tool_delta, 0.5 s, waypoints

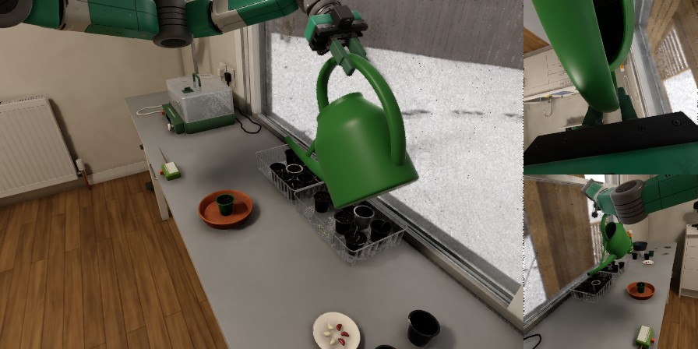R 177 169 631, 33 54 -77, 92 -1 39, 26. Camera 1375, -2 54 84, 100 3 0

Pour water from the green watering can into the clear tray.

R503500485501495500474
